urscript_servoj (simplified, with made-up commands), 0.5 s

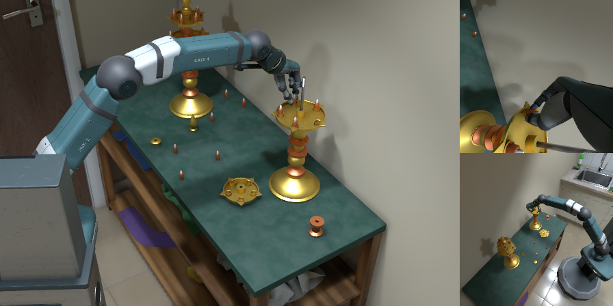R joints 62 36 63 39 -31, 392 -633 278, -21 -27 -94, 79 -61 0, 3, tips 16 33 124, 17 57 125, 7 45 63. Torso joints 485. Base. Camera -988 -404 1253, 76 -3 -65, -4 -100 0
servoj([1.0808, 0.6369, 1.0975, 0.6827, -0.5418])
rq_move(248)
set_thumb([0.016, 0.033, 0.124])
set_index([0.017, 0.057, 0.125])
set_middle([0.007, 0.045, 0.063])
set_torso([0.485])
set_base([0.000, 0.000, 0.0000])

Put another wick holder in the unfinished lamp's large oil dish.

rq_move(216)
set_thumb([0.015, 0.028, 0.124])
set_index([0.015, 0.070, 0.125])
set_middle([0.007, 0.044, 0.068])
set_base([0.000, 0.000, -0.0002])
